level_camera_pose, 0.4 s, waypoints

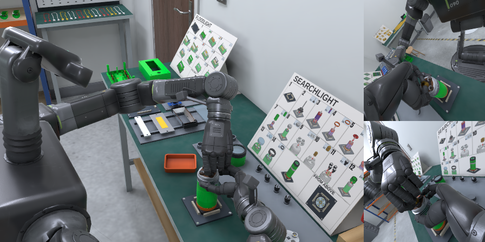R 74 620 707, -80 25 54, 55 -2 83, 49, tips 19 16 124, 29 80 125, 6 80 125, -10 43 56, -22 42 51. L 69 595 712, 0 100 0, 15 0 99, 3, tips 18 -33 106, 18 -60 107, 7 -44 68, -10 -41 61, -21 -40 55. Base. Camera 1533, 0 53 85, 100 0 0
R518655427420525554555498583049t500500500i500500500m500500500r500500500l500500500 L517649428500600500515500599003t500500500i500500500m500500500r500500500l500500500 B500500500

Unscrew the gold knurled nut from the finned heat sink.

R518657427420526553555500583034t500548481i492474494m500474492r500499500 L518649429500600501446499584000t501493497i501508497m500500495r500499496l500500497
